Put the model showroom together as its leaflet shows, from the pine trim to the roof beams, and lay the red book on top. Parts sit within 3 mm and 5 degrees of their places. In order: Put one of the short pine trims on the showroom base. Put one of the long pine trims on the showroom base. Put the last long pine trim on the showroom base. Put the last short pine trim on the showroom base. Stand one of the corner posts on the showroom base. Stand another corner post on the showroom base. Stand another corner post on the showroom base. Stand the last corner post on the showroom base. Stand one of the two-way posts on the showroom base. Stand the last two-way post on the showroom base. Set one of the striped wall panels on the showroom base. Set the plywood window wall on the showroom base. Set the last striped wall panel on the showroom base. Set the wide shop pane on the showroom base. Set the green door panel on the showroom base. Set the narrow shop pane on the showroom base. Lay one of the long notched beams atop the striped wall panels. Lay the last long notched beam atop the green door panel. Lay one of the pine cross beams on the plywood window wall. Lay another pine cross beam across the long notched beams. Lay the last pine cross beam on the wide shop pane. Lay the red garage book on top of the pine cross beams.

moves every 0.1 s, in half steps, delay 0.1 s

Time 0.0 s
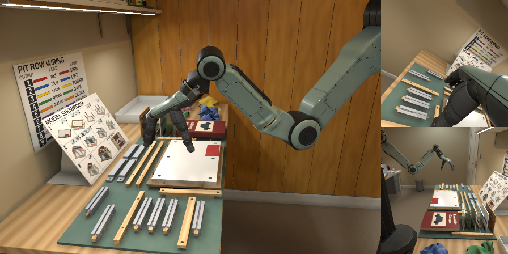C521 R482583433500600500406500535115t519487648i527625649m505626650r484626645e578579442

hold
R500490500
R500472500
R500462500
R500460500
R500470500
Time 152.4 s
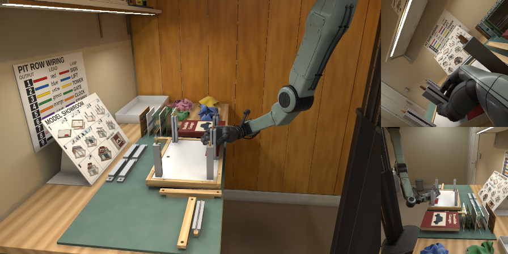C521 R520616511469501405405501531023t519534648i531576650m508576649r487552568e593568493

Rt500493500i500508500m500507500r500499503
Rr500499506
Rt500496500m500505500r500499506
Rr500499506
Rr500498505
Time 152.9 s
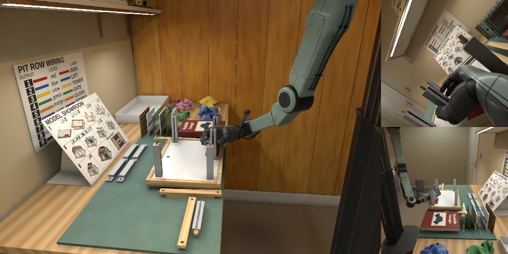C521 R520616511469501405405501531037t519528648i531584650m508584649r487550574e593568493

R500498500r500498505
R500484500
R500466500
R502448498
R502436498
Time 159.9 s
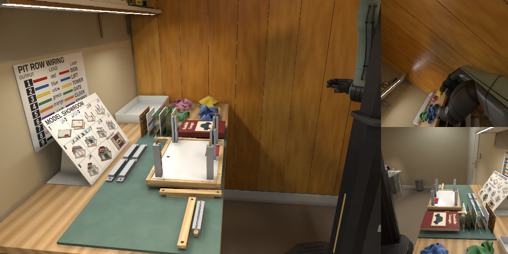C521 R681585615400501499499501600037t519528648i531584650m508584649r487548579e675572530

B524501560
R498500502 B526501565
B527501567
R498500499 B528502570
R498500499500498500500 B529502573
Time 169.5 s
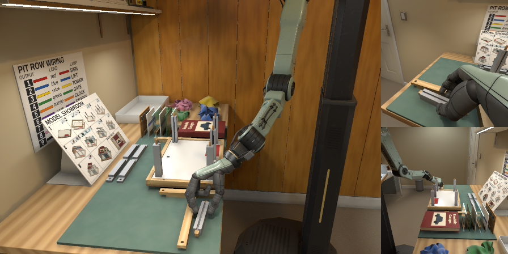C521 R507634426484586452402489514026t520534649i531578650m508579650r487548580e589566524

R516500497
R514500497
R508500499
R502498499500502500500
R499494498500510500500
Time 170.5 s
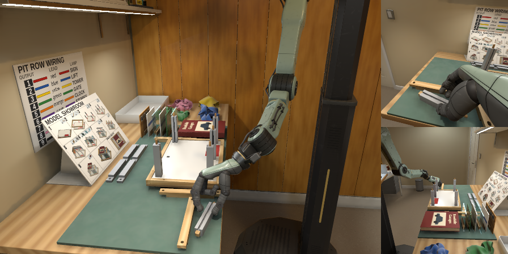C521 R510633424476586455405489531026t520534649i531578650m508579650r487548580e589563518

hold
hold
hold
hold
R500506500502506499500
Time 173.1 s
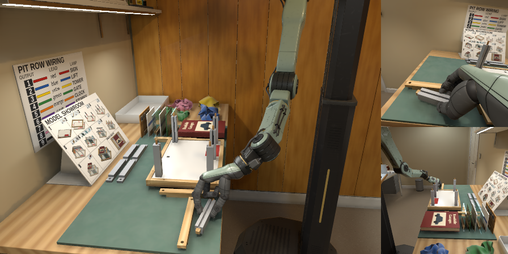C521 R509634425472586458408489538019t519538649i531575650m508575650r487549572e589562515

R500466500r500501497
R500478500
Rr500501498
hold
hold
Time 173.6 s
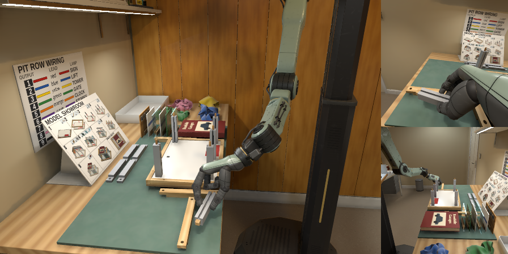C521 R509629425473586458408489538019t519538649i530575650m508575650r487550568e589563517

Rr499501499
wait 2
R495484510506500498500
R487466524513498495500
R481448541521498493500t503521493i499489497m500490496
R475436555527498493500
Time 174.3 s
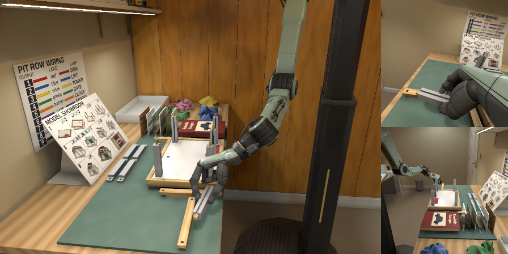C521 R507622430475591466407489536019t519538649i530575650m508575650r486551567e589564519

R471428563533496491500
R468428564536496489500t503524492i498488496m499489495
R466432565536496489500t503527490i498486495m499488494
R468440566536496489500t503528490m499487495
R468452566537496491500
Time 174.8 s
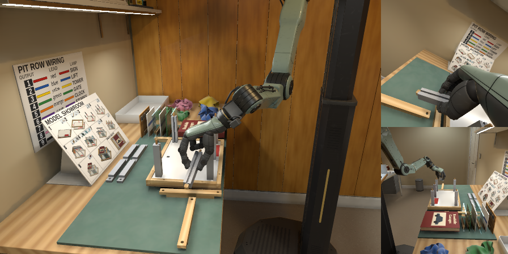C521 R499604449485599495405487528018t519538649i531575650m508575650r486551567e584563519

R466464567537496491500
R467480569538496489500
R466490567538496489500
R468498566537498491500
R469502568537498491500
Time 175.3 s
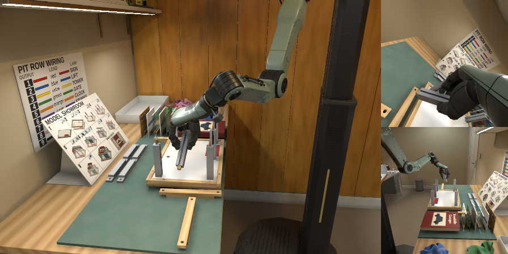C521 R490598469494595530403488520018t519538649i531575650m508575650r486551567e577560517

R468506566537496491500
R469512568536496489500
R469520568535496490500
R468526566535496492500
R470528566535494492500
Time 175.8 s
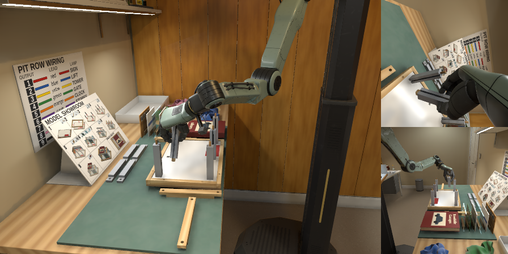C521 R481602490501580560401492513018t519538649i531575650m508575650r486551567e571557517

R471528568535494490500
R471524568535496490500
R470522566533496492500
R475524555530496494500
R481524543523496494500
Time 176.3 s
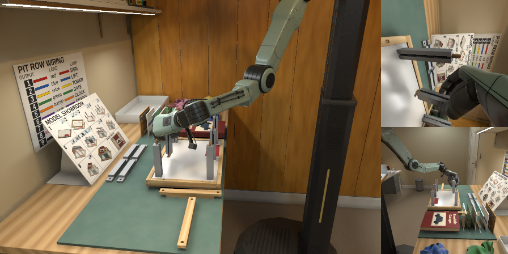C521 R474608508505556583400498507018t519538649i531575650m508575650r486551567e564554517

R488520526514498497500
R496518512
R499510503500498500500
Rt503521493i498489497m500490496r500501500
Rt503520494i498490497m500491496
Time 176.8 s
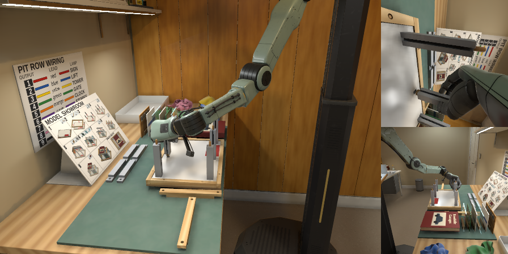C521 R472612512504551586400499506018t519538649i531575650m508575650r486552567e562553517

hold
hold
R502502499501502502500
R502506499503502503500
R502508499
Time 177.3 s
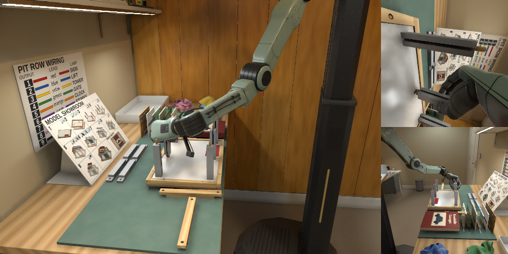C521 R472612512504550587400497507019t520537649i530575650m509575650r486552567e561552516

R500508500
R500506500
R500506500
R500506500
R500504500
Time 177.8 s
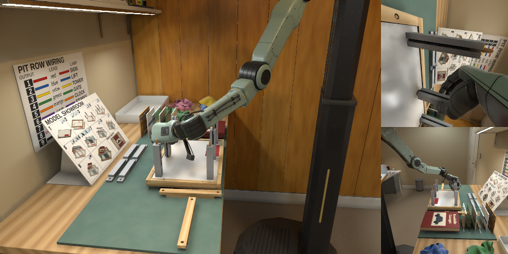C521 R472614512504550587400497506019t520537649i530575650m509575650r486552567e560551515

R500502500
hold
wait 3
R500504500
R501508502499502498500t501515496i499492498m499493498
R501506502t500505499i500497499m500498499
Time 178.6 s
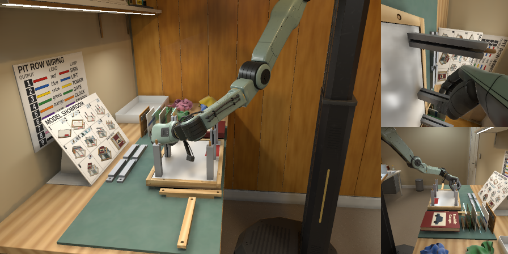C521 R472616512505550587400498507019t520537649i530575650m508575650r486552567e559550515

R498502501498500501500t500499500i500501500m500501500
hold
Ri500501500m500501500
Rt501500500i500501500m500501500
Rt500498500i500503500m500503500
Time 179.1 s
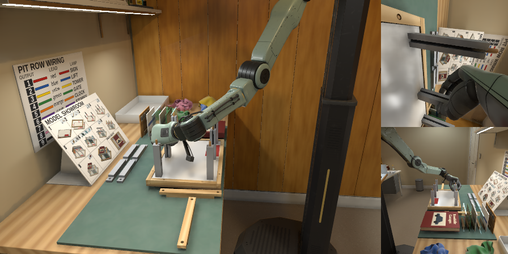C521 R472616512505550586400498507023t519535649i531577650m509577650r486552567e559550515

Rt500493500i500506500m500506500r500498503
Rt500492500i500506500m500507500r500499506
Rt500495500m500504500r500499506
Rr501499507
Rr501499506
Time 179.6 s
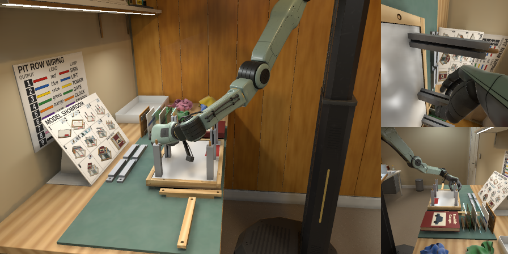C521 R472616512505550586400498507037t519528649i531584650m509584650r486550574e559550515

R500498500t500501500r500498505
R502488499
R501474497r500499502
R499456498
R499440498t500503500i500497500m500497500
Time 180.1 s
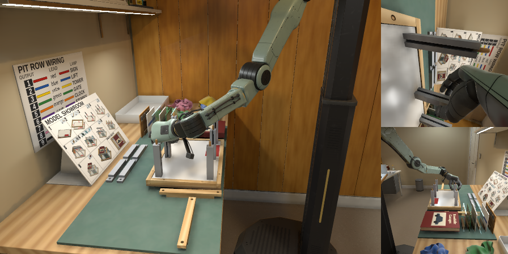C521 R472610512505551586400498507036t519529649i531584650m509584650r487548580e562552517

R498426505499502498500t500507500i500493500m500494500
R495416515496502495500t500510500i500490500m500491500
R490420531493504492500i500493500
R485430548488506489500t500505499i500493499m500494499
R479452567482506485500t500501499i500498499m500498499
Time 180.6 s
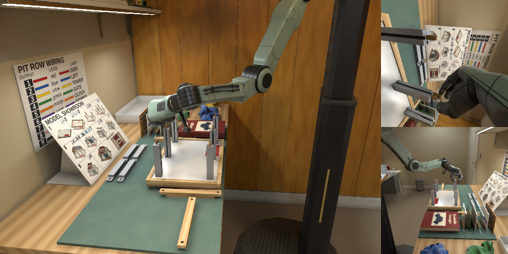C521 R470590518510556582400504509016t520539649i531573650m509574650r487548580e563556523

R476476583475508483500t500506498i500496499m499497499r500500499
R476490593471508485500t500499500i500499500m500499500r500500499
R476492595468506488500t500502501i500498501m500497501r499500500
R479494597465506491500t500504499i499498499m500498499r500500499
R481494596464506496500t500499500i500499500m500499500r500500501
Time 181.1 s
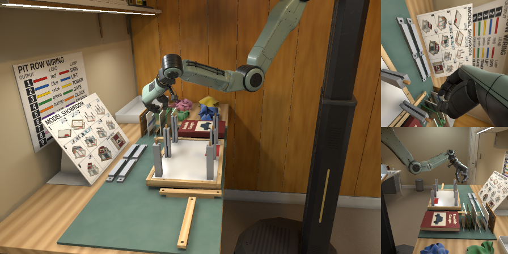C521 R464587542523575562403520511009t520542648i530570650m508570650r486548579e557557537

R483496595464504500500t500501500m500499500
R483496595463504504500t500505499i500497500m500497500r500500499
R483498597464504511500t500499500i500501500m500500501r501500500
R486500598466504516500t500499501i500501500m500501500r501500500
R492508596471504519500r500500501
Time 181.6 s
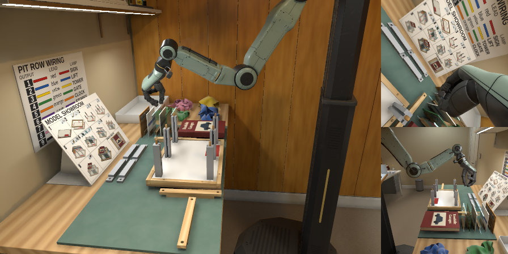C521 R459587567519593532402518508007t519543648i531569650m508569650r487548579e557560555

R495520593473504520500
R498538590476504523500
R500550589480504528500
R505550592483504529500
R511542592485506531500
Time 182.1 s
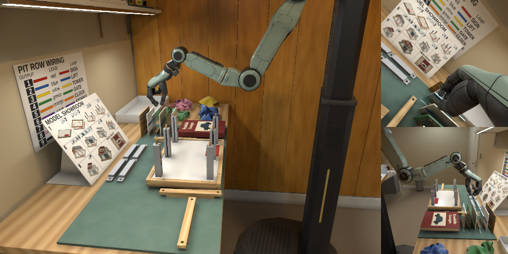C521 R457597591498600510400497509008t519543649i531570650m508570650r487548580e569565568

R514532582489506529500
R513526567492506524500
R508520542495504517500
R502518518
hold
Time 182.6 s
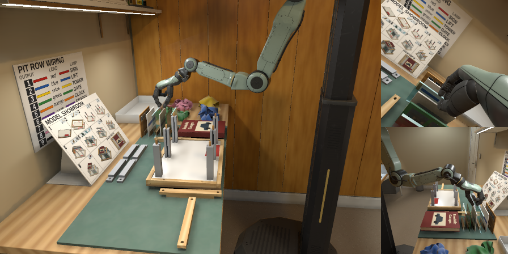C521 R459604606480598502403480514008t519543649i531570650m508570650r487548580e578568571

R500502500
R500500500501500502500
hold
hold
R499506498
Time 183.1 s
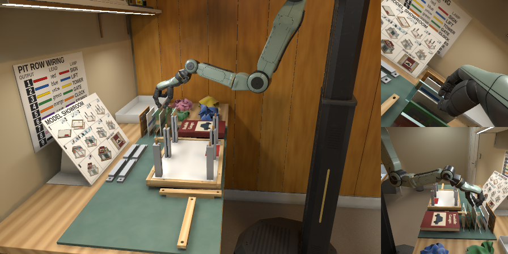C521 R459604606479598503403479514008t519543649i531570650m508570650r487548580e578568571

R499514498
R500518500
R500520500
R500522500
R500520500
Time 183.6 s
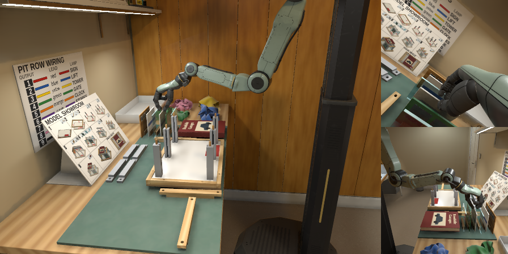C521 R459609606479598503403479514008t519543649i531570650m508570650r487548580e579568571

R500518500
R500514500
R500508500
hold
hold
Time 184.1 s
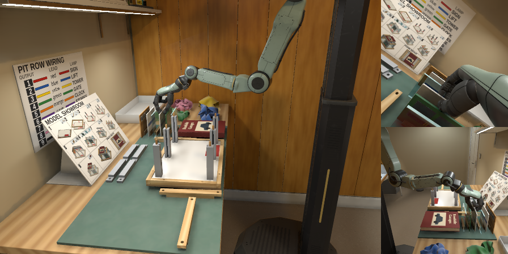C521 R459612606479598503403479514008t519543649i531570650m508570650r487548580e579568571

Rt500503500i500499500m500499500
Rt500506500i500496500m500496500
Rt500506500m500496500
Rt500506500i500495500m500495500
R500498500499500498500t500505498i500498499m500498499
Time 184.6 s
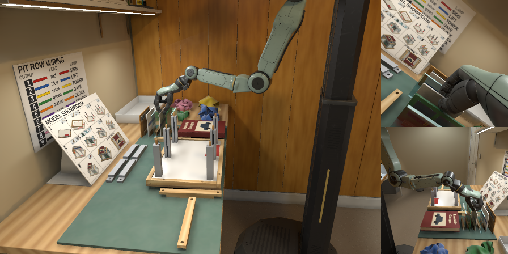C521 R459612606479598503403479514002t519546650i531567650m508567650r487548580e579568571

R497496499499500492500t501515494i499494497m499495497r500500497
R496490499497500486500t503524490i497490496m499491495r500500496
R494482500496500478500t503525489i497489495m499489494
R494476502497500473500t503524490i497488495r500500496
R494466502497500480500
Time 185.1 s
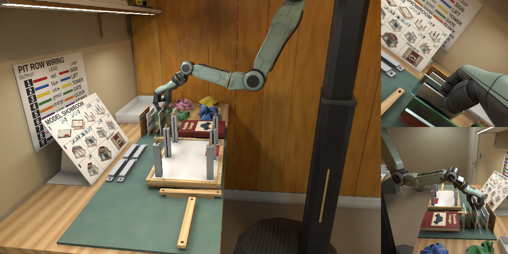C521 R459609606495600501401495514000t519549648i530566649m508566649r487548575e571565573

R498462501498500488500r500500497
R500464500r500501497
R500470500
R500482500r500501497
hold
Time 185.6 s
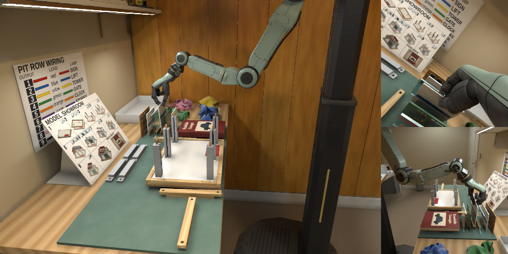C521 R459601606500600500401500514000t519549648i530566649m508566649r487550571e567563575

Rr500501497
hold
hold
R500484500r500501499
R500466500
R500450500
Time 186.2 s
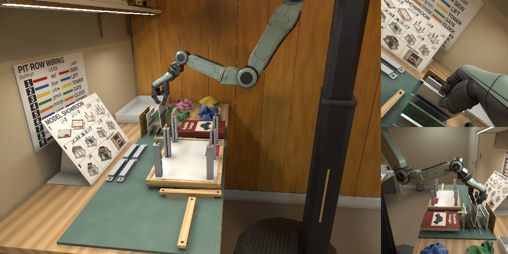C521 R458598606500600500401500514000t519549648i530566649m508566649r487551567e566562575

R500440500
R500436500
R500438500
R500446500
R500460500
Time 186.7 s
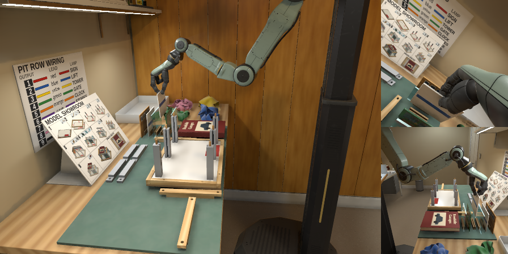C521 R458582606499600500401499514000t519549648i530566649m508566649r487551567e561560577

R500478500
hold
hold
hold
R502488489
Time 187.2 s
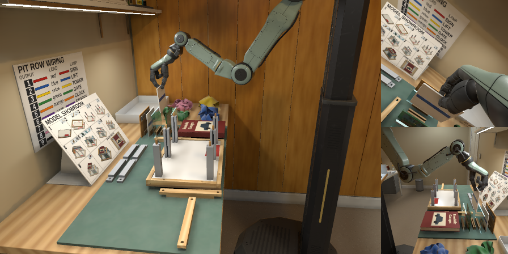C521 R459578606500600500401500514000t519549648i530566649m508566649r487551567e560559578

R505474473
R511458454
R515444440501500502500
R517440428
R518442424
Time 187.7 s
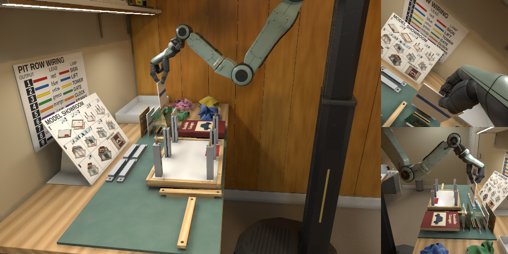C521 R462566593498600500401498514000t519549648i530566649m508566649r487551567e560560573

R518450419498498501500
R519462417499498503500
R519478410
R522490405500500500500
R522500405499500503500
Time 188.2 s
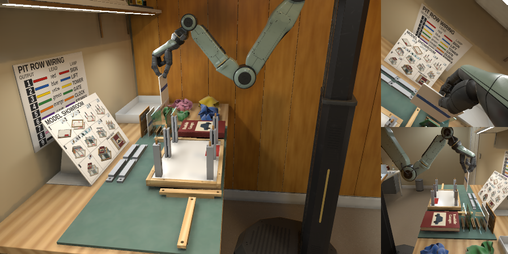C521 R467558569496600500401496514000t519549648i530566649m508566649r487551567e561562563

R522508407
R522518407
R521522410499500503500
R520524412
R518522419
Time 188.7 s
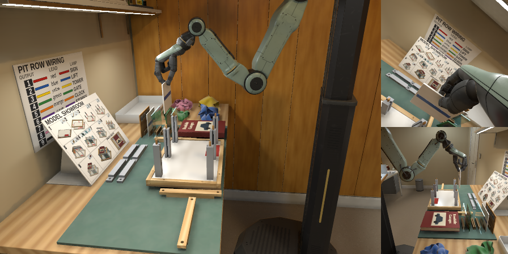C521 R473562544494600500401494514000t519549648i530566649m508566649r487551567e569566552

R515526440
R509528461
R504526482
R501520496499498503500
R501512502
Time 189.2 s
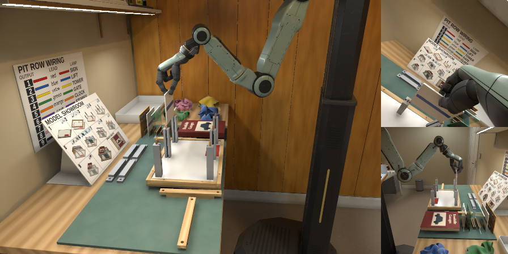C521 R475569534493600500401493514000t519549648i530566649m508566649r487551567e575568550

R503504501500500500500
hold
hold
hold
hold
R498502501
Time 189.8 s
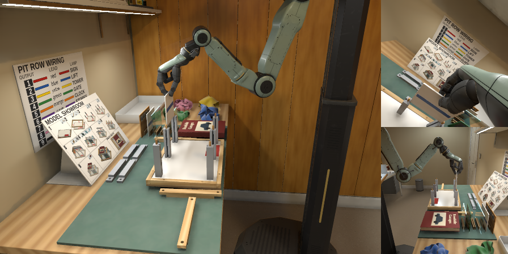C521 R476570534493600500401493514000t519549648i530566649m508566649r487551567e576568550

R497504499500502500500
hold
hold
hold
hold
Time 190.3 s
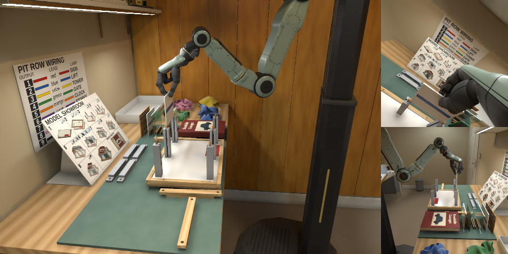C521 R475570534493600500401493515000t519549648i530566649m508566649r487551567e576568550

hold
R502500499
R502498499
hold
hold
R500500500
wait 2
R500502500t502524490i499489496
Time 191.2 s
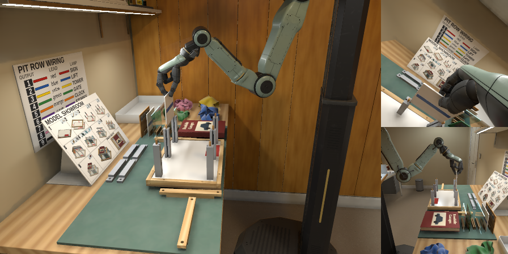C521 R475570534493600500401493515000t519549648i530566649m508566649r487551567e576568550

R500506500
R500506500
R500506500
hold
hold
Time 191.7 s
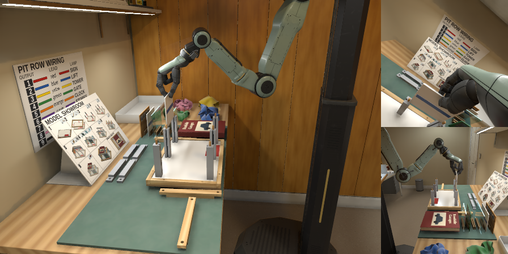C521 R475571534493600500401493515000t519549648i531566649m508566649r487551567e576568550

hold
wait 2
R502496499
R502490499
R500490500
hold
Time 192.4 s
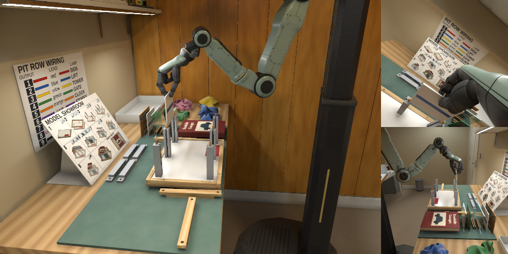C521 R475570534493600500401493515000t519549648i531566649m508566649r487551567e576568550

hold
hold
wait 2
R500502500502502499500
hold
hold
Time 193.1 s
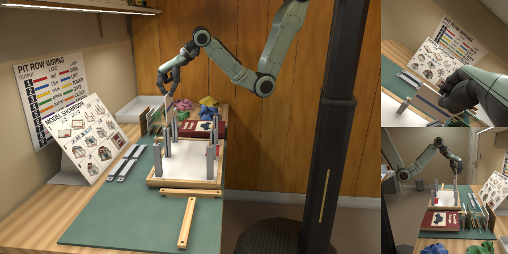C521 R475570534494600501401494515000t519549648i531566649m508566649r487551567e575568550

hold
hold
hold
R500500500498500501500
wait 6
R501502502
R501504502
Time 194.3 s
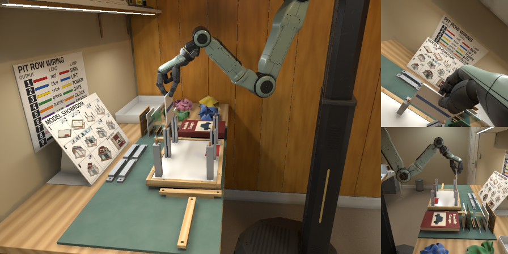C521 R475570534493600500401493515000t519549648i531566649m508566649r487551567e576568550

R500506500
R500506500
hold
hold
hold
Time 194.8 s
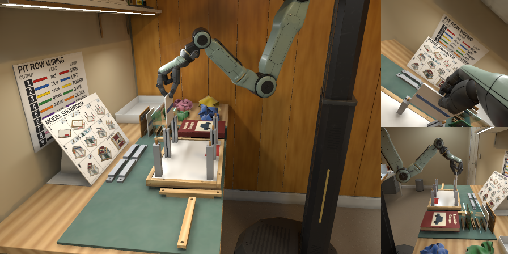C521 R475571534493600500401493515000t519549648i531566649m508566649r487551567e576568550

hold
hold
R500496500
R500494500t503524490m499490496
R501494502
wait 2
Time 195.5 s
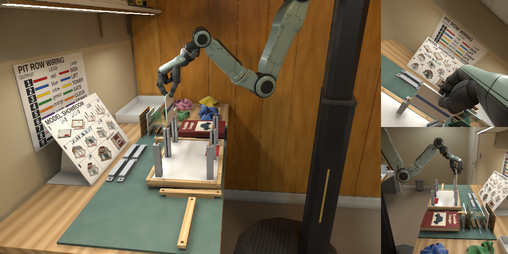C521 R476570534493600500401493515000t519549648i531566649m508566649r487551567e576568550

R500498500
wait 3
R498500501502502499500
R496500499504502499500
R497498499
hold
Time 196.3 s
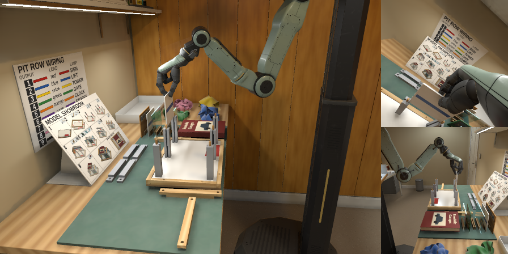C521 R475570534494600502402494516000t519549648i531566649m508566649r487551567e575567549

hold
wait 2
R501502502
R501502502500502500500
hold
R500500500
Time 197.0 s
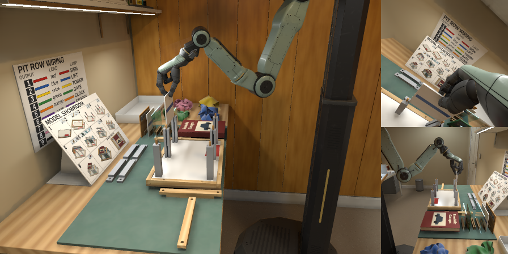C521 R475571534494600502402494517000t519549648i531566649m508566649r487551567e575568549

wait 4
R500500500
hold
hold
R500500500
Rt504524490i497488495m499489494
hold
hold
R500498500500498500500
hold
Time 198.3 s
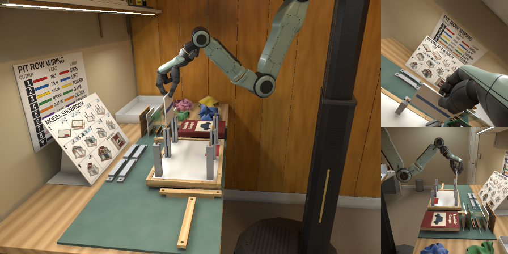C521 R475571534494600502402494517000t520549648i531566649m509566649r487551567e575568549

hold
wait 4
R500500500500498500500
R502500499498498501500
hold
R501500502
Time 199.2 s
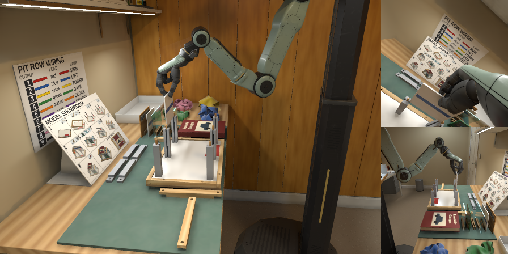C521 R475571534494600501401494515000t520549648i531566649m509566649r487551567e576568550

hold
R500500500
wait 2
R500502500
R500504500
R500506500
